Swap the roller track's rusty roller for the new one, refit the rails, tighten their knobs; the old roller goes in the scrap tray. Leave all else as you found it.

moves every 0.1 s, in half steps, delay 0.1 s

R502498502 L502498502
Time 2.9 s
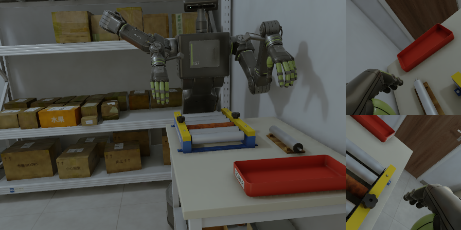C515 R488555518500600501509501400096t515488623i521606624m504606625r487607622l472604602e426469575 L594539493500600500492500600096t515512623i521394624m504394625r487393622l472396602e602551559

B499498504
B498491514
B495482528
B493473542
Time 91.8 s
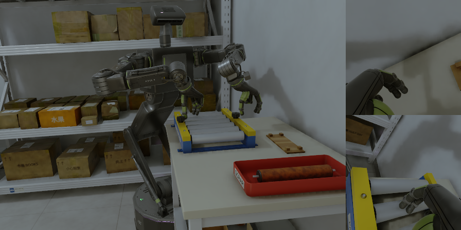C515 R516574520500600500560500580058t515511625i523584625m506584625r490540566l479540559e430533505 L577574516500600500407500462058t515489624i524416625m506416625r490460566l479461559e573517579

R476500459 L454500477
R460500477t501493500 L441500497t499508500
R451500500t503492500 L435498519t496511500
R454500524t507489500 L456498547t492513500
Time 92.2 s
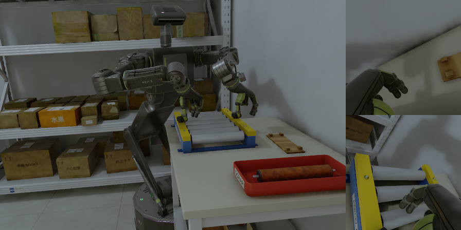C515 R512574512501600500559500581051t507518624i523584625m506584625r490540566l479540559e426533506 L570574512500600500408500461051t524482624i524416625m506416625r490460566l479461559e567518576

R463500542t512486501 L486498567t488514500
R483498561 L529496562t489505500e562484536
R505496570t525499503 L555494541t497498500e545474527
R531498558t533506504 L563494507t501495500e517482511
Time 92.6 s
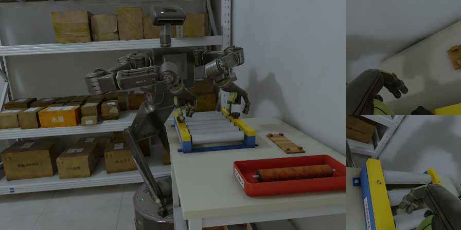C515 R508574517501600498559501581072t488497619i523584625m506584625r490540566l479540559e423533507 L570574522500600500407500463066t512497624i524416625m506416625r490460566l479461559e579514583

R548498542t539515505 L555494483t504494500
R536502531t541521504 L535494484t507495501
R511504510t533513499
Rt499503500 Lt501499500
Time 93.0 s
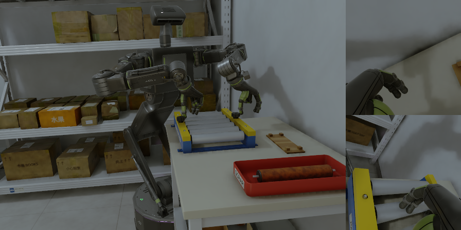C515 R515574524499600499559501581059t526510623i523584625m506584625r490540566l479540559e430534506 L579574520499600500407499463060t515490624i524416625m506416625r490460566l479461559e579514583

Rt487498501
Rt486496502 Lt499501500
Rt492497501
hold
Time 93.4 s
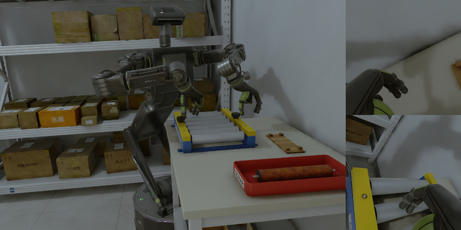C515 R515574523500600500560500580059t517510624i523584625m506584625r490540566l479540559e430534505 L579574519500600500407500463060t515490624i524416625m506416625r490460566l479461559e578514582

R502496505
R501496503t499500500 L501498503
hold
hold
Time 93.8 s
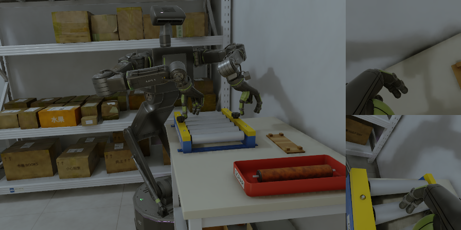C515 R516574523500600500560500580060t515509624i523584625m506584625r490540566l479540559e430534505 L579574520500600500407500463060t515491625i524416625m506416625r490460566l479461559e578514582

hold
R503498477 L488498480e473518482
R500498451 L473498460e446528466
R489500447 L462500461500498500500e436518463
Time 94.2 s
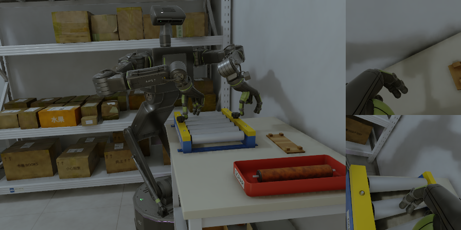C515 R516573518500600500559500580058t515511624i523584625m506584625r490540566l479540559e431534505 L577574515500600500407500462056t515487625i524416625m506416625r490460566l479461559e573517579

R473500460 L454500477t500504500
R460500482 L441498497t499508500
R453500503t503495500 L438498520t495509499
R460498527 L462498548t493509499
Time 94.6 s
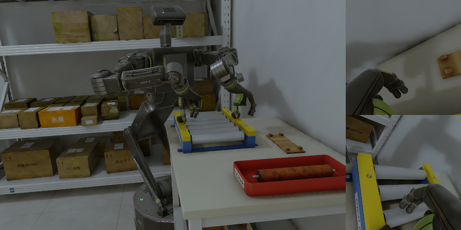C515 R510574512501600500559500581059t507510623i523584625m506584625r490540566l479540559e425533507 L566574513500600500408500461059t519490625i524416625m506416625r490460566l479461559e567518576

R472498546t511497501 L498496566t493505499
R493498563t516502502 L536496558t499499500e561486535
R511496572t521507502e503498499 L556496540e545472531
R537496561t525516503e532500489 L562494506t502497501e514472512
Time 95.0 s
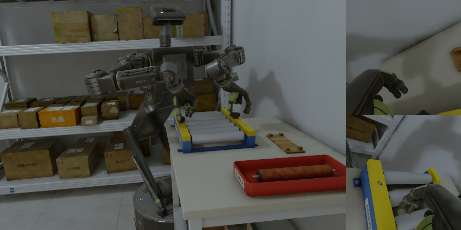C515 R508574517501600498559501580080t495489620i523584625m506584625r490540566l479540559e422533507 L571575522500600500407500462063t512494624i524416625m506416625r490460566l479461559e579515583

R496496504500500500500t532518504i500507500m500507500e500504500 L490494506t503496501e490508493
R502494510t531526504e503502499 Lt507497501e479504485 B500500500
R508496524499502502500t530523501i500506500 Lt506503500
Rt523524499 Lt501502500
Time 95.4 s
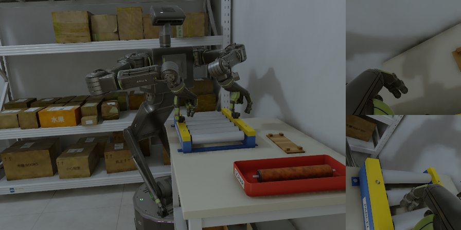C515 R509574515501600497559502581084t515491623i524590625m506591625r490540566l479540559e424532507 L569574523500600500407500462058t515489625i524416625m506416625r490460566l479461559e578513582

R507498526t519527499
R507498526t515528498 Lt501503500
R505496525t512529498
R504496513t504524498 Lt502503500
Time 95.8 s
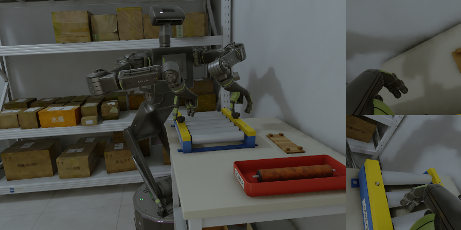C515 R509573518500600498559501581062t534514622i524591625m506591625r490540566l479540559e425532506 L569574523500600500407500462059t515490624i524416625m506416625r490460566l479461559e578513582

R494500504t488504501i500494500m500495500 L499500502t500501500
R470502507502502501500t483492502 L491498504
R454500511504500500500t484489502i500494500m500495500 L481496506
R466496496t490491501m500497500 L474494498
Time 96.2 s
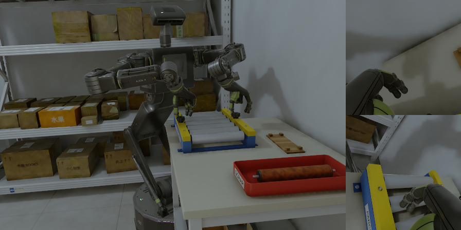C515 R504574519500600499559500580057t519514624i523585625m506586625r490540566l479540559e419532508 L568574523500600500408500462061t515491624i524416625m506416625r490460566l479461559e577513582

R487496478 L472496484
R500498469 L480498472
R510498467 L488500467
R514498467 L493498465
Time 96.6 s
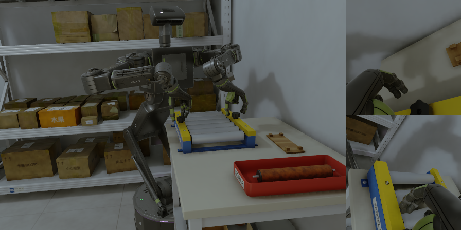C515 R503574513500600500559500581060t515509624i523584625m506585625r490540566l479540559e420532508 L563574518500600500408500462061t515491624i524416625m506416625r490460566l479461559e570515577

R516498472 L497498470e462520481
L499498484
R503496499
R501496503
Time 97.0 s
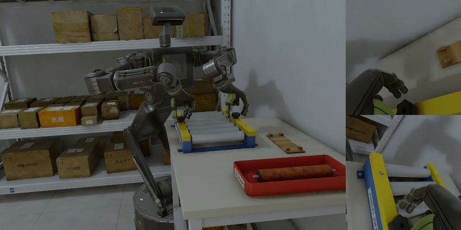C515 R505574509500600500559500581060t515509624i523584625m506585625r490540566l479540559e422533507 L563574513500600500408500462061t515491624i524416625m506416625r490460566l479461559e565517575

hold
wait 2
R498498504
R498498504 L499496502
hold
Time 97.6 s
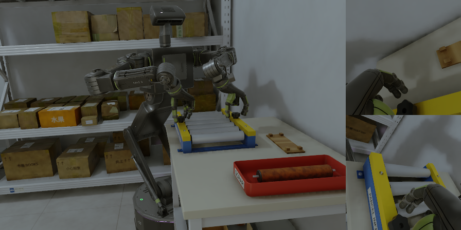C515 R505574509500600500559500581060t515509624i523584625m506585625r490540566l479540559e422533507 L563574513500600500408500462061t515491624i524416625m506416625r490460566l479461559e565517575

R499498502
L500498504
Rt500503500i500497500m500498500 Lt500497500i500502500m500502500
R501498503t500513500i500488500m500488500 Lt500488500i500512500m500512500
R501500503i500488500 L501500503t500488500
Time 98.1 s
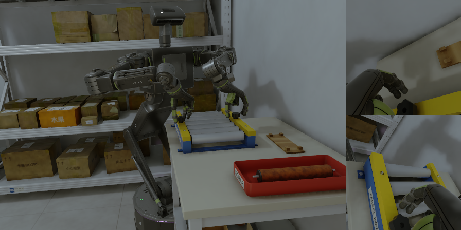C515 R505574509500600500559500581053t515513624i524580625m506581625r490540566l479540559e422533507 L562574513500600500408500462054t515488624i524419626m506419625r490460566l479461559e565517575

Rt500511500i500488500m500488500 Lt500489500i500512500m500512500
Rt500510500i500488500m500488500 Lt500490500i500513500m500512500
R500496504t500497500i500489500m500489500 L500496504t500490500i500511500m500512500
Rt501503499i500500499m500500499 Lt500503500i500503500m500502500
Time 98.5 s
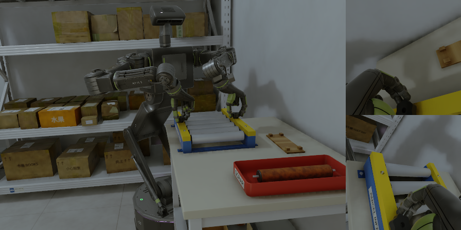C515 R505574509500600500559500581030t515521625i524567626m506566626r490540566l479540559e422533507 L563574513500600500408500462030t515478625i525433626m507433626r490460566l479461559e565517575

Rt502519495i499495497m500497497r500500498l500500498 Lt501490497i499505498m499503498r500500499
Rt503534489i498490496m500492495r500500497 Lt502475492i498510496m499509495r500500497l500500498
Rt504535488i498487496m500488495l500500497 Lt503462486i497517494m499515493
Rt504535487i498483495m500485494r500500497 Li497518494m500516493r500500497l501500497
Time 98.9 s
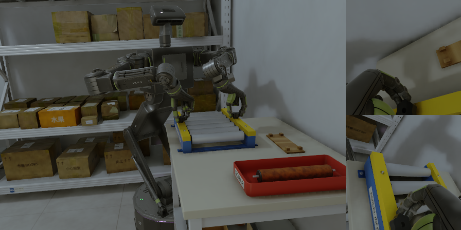C515 R505574508500600500559500580027t515525624i524567625m506567624r490540563l479540557e422533507 L562574513500600500407500462028t516476624i524433626m506433625r490460564l478461558e565517575

Ri498482494m500484494r500500497l501501498 Li497520494m500518493r500500497
R502496505500500500500r500500497l501501498 Lt502469489i497518494m500516494l501499498
Ri497483495m499485494r500500497l500501498 L500496504500502500500t502473491i497515495m499514495r500500497l500499498
R502496505500522500500 L501496503500532500500t502468488i497517494m499515493l500500498
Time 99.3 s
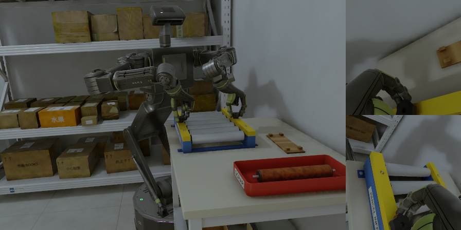C515 R505574508500600500560500580027t515524624i524566625m506566624r490540560l479541554e422533507 L562574513500600500407500462028t516476624i524434626m506433625r490460561l479460555e565517575

R500496504500554500500r500501497l500500498 L501496503500576500500t503464486i497519493m499517492r500499497l500500498e562496529
R501496503500574500500 L501496503498600499500t502464486r500499497l500499498
R504494502501578498500t509535487l500501498 L502494501498606499500t499465486i497520493m500516493l500499498
R504494500499556497500t514535487m500484493r499501499 L500494500498578499500t495465486m500514494r500499498l500499498
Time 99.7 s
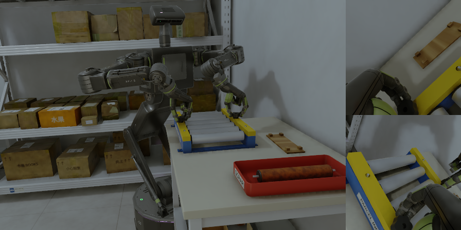C515 R504574509499600501589501545026t505525623i524564625m506566624r490541557l479541552e412531512 L563574514500600500403500526025t524475624i523433626m505436624r490459557l478459552e581515584

R504494497499526497500 L498494499498536499500t491465486
Rt519535487i497487495r500501499
R503494499t520535487r500501499 Lt487466487r500498499
R503494499498504499500 L498494499499502502500
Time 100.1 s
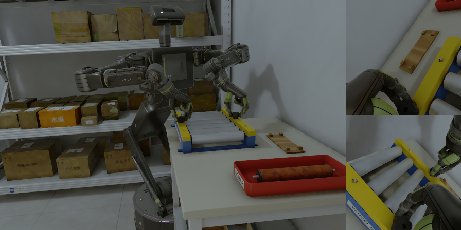C515 R505574509500600501593500536025t505525623i524564625m508566624r490542556l478542551e410530513 L563574514501600500408500540024t526475624i523433626m504437624r490458556l478459551e584515586

R503494499498528499500t522535486r500501499 L498494499499528502500t486466486
R502494501498564499500 L498494499500564500500t485466486
R502494501498562499500t522536486i497486495m497483493 L498494499498562499500e537490534
R501494503501532498500 L498494499498532499500t483466486
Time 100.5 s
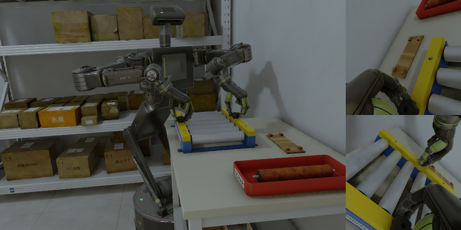C515 R505574509500600500600500505025t505525623i524564625m507566624r490543556l478542551e406529515 L563574514500600500424500566024t525475624i523433626m504438624r490457556l478459551e590514591

Rt524536485 L496494498
Ri497485495m500486494 Lm502511495
hold
R502494505 L496494498499528502500
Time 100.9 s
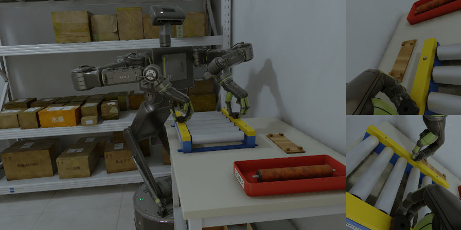C515 R505574508501600500600499502024t506525623i525564625m505565624r490543556l478542551e405529515 L563574513501600501427500568025t525475624i523433626m505437624r490457556l478459551e591514592

Rt524535486 L496494498499566502500
L496494498497566501500
L496494500497536501500t482467486i499520493m501510495
Rt524534486
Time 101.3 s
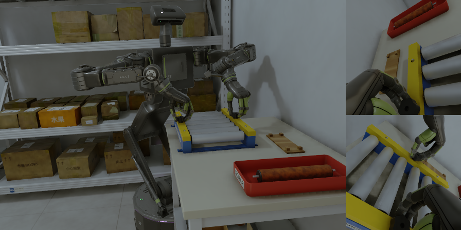C515 R505574508501600500600499502024t506525623i525564625m506564624r490543556l478542551e405529515 L563574513500600500453500588025t527475624i522433626m505438624r490457556l478459551e596515598

hold
Rt523533487i496484494m499487494
R501494507499526502500 L503494504500526500500i498516495m501514494
R500494509501558503500e497490501 L503494504500560500500e521500529
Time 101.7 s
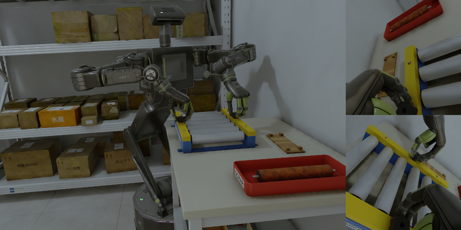C515 R505574508501600500600499495024t507525623i525565625m504564624r490543556l478542551e405529515 L562574513500600500460500592025t522475624i525435625m505435625r490457556l478459551e597515599

R500494509502564501500i496483494m501488495 L504494504500566500500
R501494507500540500500t524533487 L506494505498538499500
R501494507 Lt484470487i498510496m501517493
Ri496482493m499487493 L513494506t483471488i498509497m501516493
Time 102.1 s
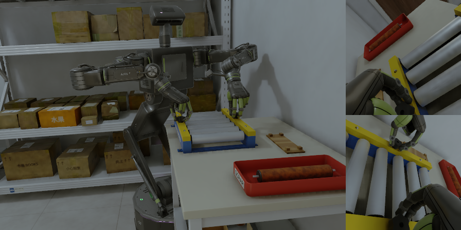C515 R505574508501600500594499467023t505527623i524565625m506564624r490543556l478542551e405528515 L561574512500600499488500599021t523472623i525439624m506434625r490457556l478459551e600515603

Lt483472488i498508497
Rt513518496i498490497m500493497 Lt495485496i499505499m500509497
R503492513t501501500i500499500m501501501 Lt499499500i500501500m499501500
Rt500498500i501502500m501503501 L511492505t499502500i500499500m499498500
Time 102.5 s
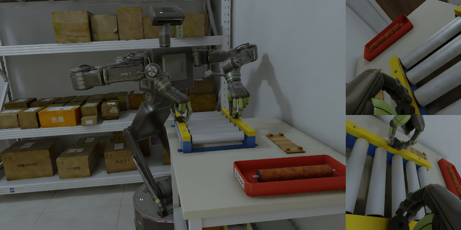C515 R505574508500600500594500466024t505526623i524566625m505564624r490543556l478542551e405528515 L561574512500600499489501599022t526473624i525438625m506433625r490457556l478459551e600515603

R503492513t501496500i500504500m501505501 Lt497504500i500497500m500496500
R500482509t505491500i500509500m501510500r500499502l500499501 L508482506t495509500i500490499m500491499r500501502l500501501
R497460505500504500500t509483500i500516500m501520500r500499504l501498503 L504462504502496501500t492518500i500481499m500483499r500502504l500501503
R484440501500508500500t509485501i500513500m500516500l501497504 L495444511502492501500t492514501i499480499m500488500r500503505
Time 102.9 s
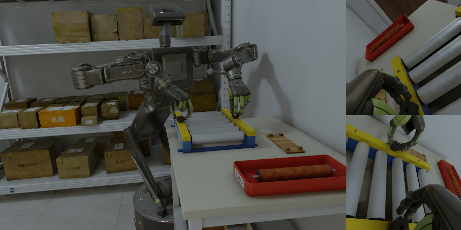C515 R505570509501600500594499465045t508516623i524576625m506576625r490542558l478541552e405527515 L563570513500600499488501599043t522482624i526426625m506423625r490458558l478459552e600514604

R459432497500510500500t506493501m500508501r500499506l500499505 L478434527500492500500t494508500i498488500r500501506l501501505
R437434497501510503500t503500501i499502500m500500501l500499504 L466432546500492500500t497501500i498498500e500452513
R424440500501508503500r500500504l500500503 L459436555500490500500i499503501r500500503l500500503
R426448501500508500500t501502500r500500502 L461448556500492500500r500500502l500500502
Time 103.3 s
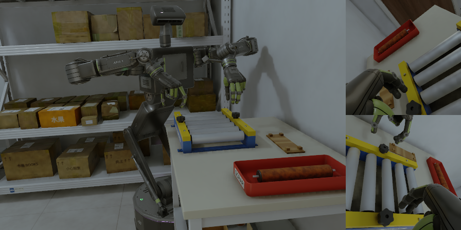C515 R493556508500600500591500459060t514509624i524583625m506584625r490541564l478539558e395522522 L556556521500600499482501598059t516490624i524415625m506417625r490459564l478460557e600504606

R439460501500506500500r500500502l501500502 L468460546502494501500r500500502l500500502
R462472501500504500500 L480472530502496501500r500500502
R485486499l500500501 L491488513t499500500
hold
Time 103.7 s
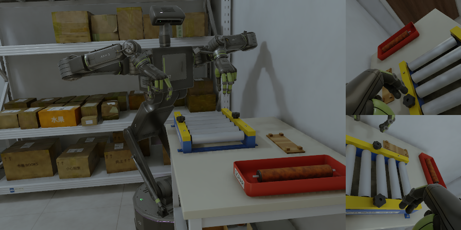C515 R483550508501600500590499456058t515510624i523583625m506583626r490541565l479539560e388519530 L551550528500600500479500598059t516490624i524417626m506417625r490459566l478460559e600500608

Rr500499501 Ll501501501
L501498503
hold
R498498504
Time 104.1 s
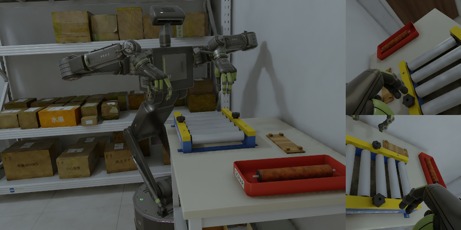C515 R484550508500600500590500456058t515510624i523583625m506583626r490540566l478539560e388520529 L551550528500600500479500598059t515490624i524417626m506417625r490459566l479461560e600500608

hold
hold
hold
hold
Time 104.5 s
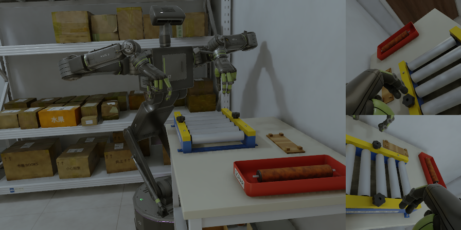C515 R483550508500600500590500456058t515510624i523583625m506583626r490540566l478539560e388519530 L551550528500600500479500598059t515490624i524417626m506417625r490459566l479461560e600500608

hold
hold
hold
hold
